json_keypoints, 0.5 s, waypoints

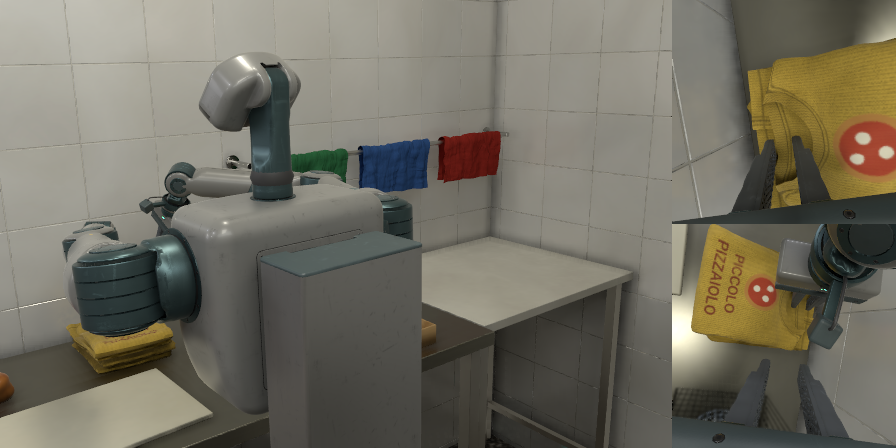R 799 -118 208, 38 13 -92, 93 -1 38, 37. L 885 2 72, 30 -9 -95, -95 2 -31, 22. Base. Camera -773 527 710, 77 -60 -24, -62 -78 -2
{"right": {"points": [754.0, -134.0, 317.9, 772.9, -117.7, 197.2, 825.5, -118.5, 218.7]}, "left": {"points": [848.5, 13.4, 185.4, 864.8, 2.8, 65.1, 905.1, 1.8, 78.1]}, "base": [0.0, 0.0, 0.000]}

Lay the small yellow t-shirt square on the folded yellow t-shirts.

{"right": {"points": [754.3, -133.6, 318.4, 772.1, -118.1, 197.4, 824.9, -119.0, 218.4]}, "left": {"points": [838.2, 13.9, 185.9, 862.4, 3.6, 68.1, 886.6, 2.9, 75.9]}, "base": [0.0, 0.1, 0.000]}
